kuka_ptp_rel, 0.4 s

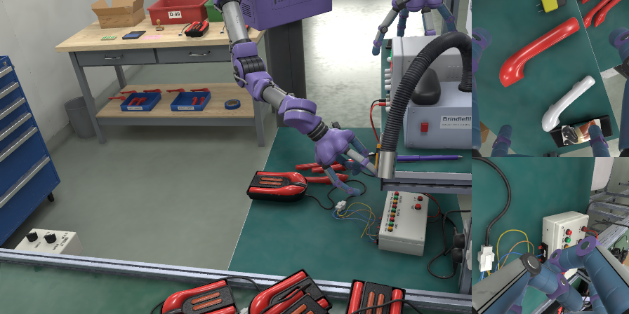R joints 37 8 58 62 -80 12, 820 -219 103, 49 46 -74, 86 -11 51, 55, tips 0 35 119, -10 1 140, 0 110 179, -48 0 187. L joints 79 -20 38 70 -164 161, 738 14 423, 0 0 -100, -36 -93 0, 195, tips 0 110 179, 110 0 179, 0 -110 179, -110 0 179. Camera 1725 -931 926, -80 29 -53, 41 90 -13

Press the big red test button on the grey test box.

R: PTP_REL {A1 -4.20, A2 -2.28, A3 3.04, A4 5.12, A5 9.51, A6 16.27}
R: GRIP(55.8)
R: SET_index({index_x -2.8, index_y -0.7, index_z -5.1})
R: SET_ring({ring_x 13.9, ring_y 0.0, ring_z -2.3})
